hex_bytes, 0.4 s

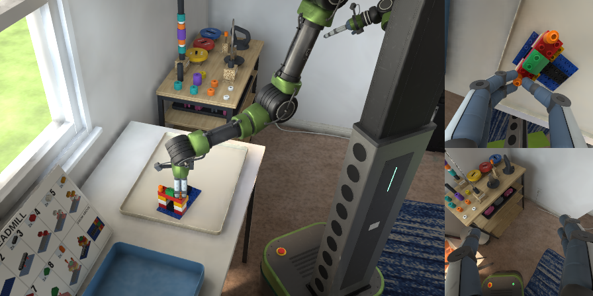R 552 804 1820, -33 69 65, 89 0 45, 126, tips 0 -75 146, 12 74 147, -12 74 147. L -103 1053 1050, -2 100 -8, -7 8 100, 4, tips 0 12 145, 12 -10 147, -12 -8 146. Base. Camera 1166, 2 63 78, 100 -4 0

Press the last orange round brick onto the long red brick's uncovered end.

7FF80A804800800800000800800800800800800800800800803805825800800800FFF800800800800800800800800800800800800
